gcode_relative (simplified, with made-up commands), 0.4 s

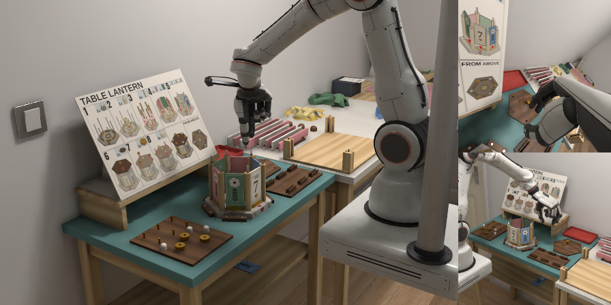R 615 -137 169, 0 -1 -100, 51 -86 1, 40, tips 22 36 177, 34 97 178, 9 97 178, -14 57 94, -30 55 84. Base. Camera -337 1160 720, 58 -73 -35, -79 -61 -3

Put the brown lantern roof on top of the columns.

G91 G1 X38.6 Y-76.3 Z-38.9 A1.2 B0.4 C-0.5 S39.4
